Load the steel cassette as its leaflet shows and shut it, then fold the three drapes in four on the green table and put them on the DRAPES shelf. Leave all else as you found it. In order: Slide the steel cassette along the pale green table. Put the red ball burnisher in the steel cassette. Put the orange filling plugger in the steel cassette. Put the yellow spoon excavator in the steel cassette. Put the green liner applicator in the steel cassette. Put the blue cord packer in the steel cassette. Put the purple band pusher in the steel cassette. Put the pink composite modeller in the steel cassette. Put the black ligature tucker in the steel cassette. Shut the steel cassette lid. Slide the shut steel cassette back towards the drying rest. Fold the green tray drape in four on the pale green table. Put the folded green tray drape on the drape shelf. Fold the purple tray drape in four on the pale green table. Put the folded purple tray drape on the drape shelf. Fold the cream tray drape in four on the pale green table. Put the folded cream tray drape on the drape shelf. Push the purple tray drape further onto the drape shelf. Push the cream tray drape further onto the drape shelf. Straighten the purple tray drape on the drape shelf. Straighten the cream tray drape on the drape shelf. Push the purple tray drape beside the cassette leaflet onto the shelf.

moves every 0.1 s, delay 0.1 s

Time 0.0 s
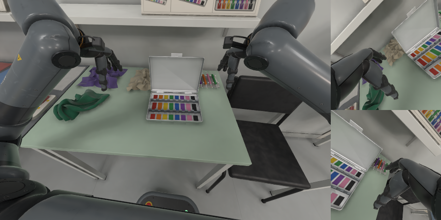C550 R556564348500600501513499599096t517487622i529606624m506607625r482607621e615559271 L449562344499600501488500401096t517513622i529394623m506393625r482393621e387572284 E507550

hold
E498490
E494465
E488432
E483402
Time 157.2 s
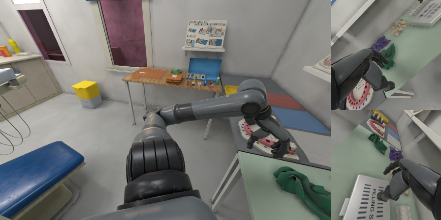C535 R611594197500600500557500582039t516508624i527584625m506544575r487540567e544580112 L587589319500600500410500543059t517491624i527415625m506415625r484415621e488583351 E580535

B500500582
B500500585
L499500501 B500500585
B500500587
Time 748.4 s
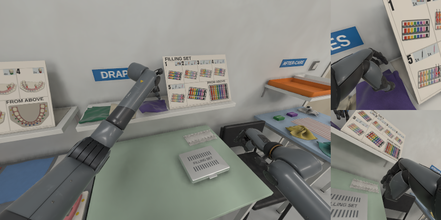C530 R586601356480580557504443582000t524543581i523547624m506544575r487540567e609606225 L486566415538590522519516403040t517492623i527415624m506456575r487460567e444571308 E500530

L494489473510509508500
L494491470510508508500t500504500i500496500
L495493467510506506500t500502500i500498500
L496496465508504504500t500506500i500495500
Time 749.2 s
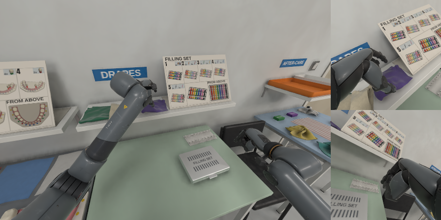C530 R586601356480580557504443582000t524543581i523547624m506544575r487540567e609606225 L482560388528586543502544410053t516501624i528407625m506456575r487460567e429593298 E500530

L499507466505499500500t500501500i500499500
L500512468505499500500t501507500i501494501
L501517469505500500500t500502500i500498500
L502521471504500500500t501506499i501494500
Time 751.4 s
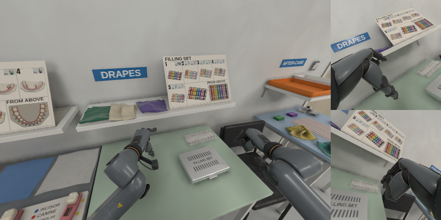C530 R586601356480580557504443582000t523543582i524549625m506544576r487540567e609606225 L483599353527577558503559419069t517513622i529399625m506456575r487460567e416623252 E500530

Rt494453538i505550499m500548546r498529550
Rt495451521m500558533r496556546
Ri502520495m500540513r495560523
Rt499483498m500521500
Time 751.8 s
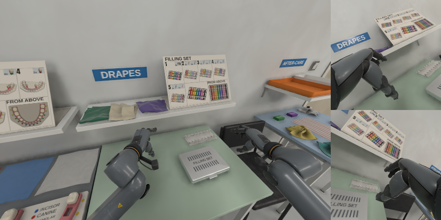C530 R586601356480580557504443582081t518499624i528600626m506593625r485578622e609606225 L483599353527577558503559419069t517513622i529399625m506456575r487460567e416623252 E500530

Rt500492498m500509499r498518497
Rt500496499
hold
Rr500501500
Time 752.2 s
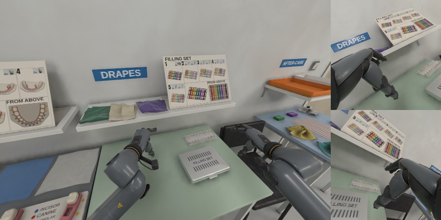C530 R586601356480580557504443582096t517488622i529603625m506606624r482606621e609606225 L483599353527577558503559419069t517513622i529399625m506456575r487460567e416623252 E500530

hold
hold
hold
hold
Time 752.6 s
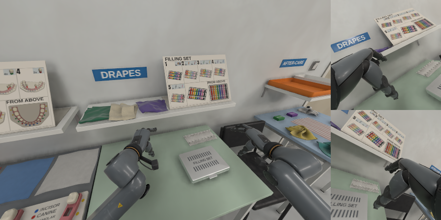C530 R586601356480580557504443582096t517487622i529603625m506607624r482607621e609606225 L483599353527577558503559419069t517513622i529399625m506456575r487460567e416623252 E500530

hold
hold
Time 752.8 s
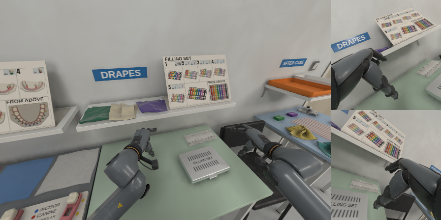C530 R586601356480580557504443582096t517487622i529603625m506607624r482607621e609606225 L483599353527577558503559419069t517513622i529399625m506456575r487460567e416623252 E500530

hold
hold
hold
hold
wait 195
done
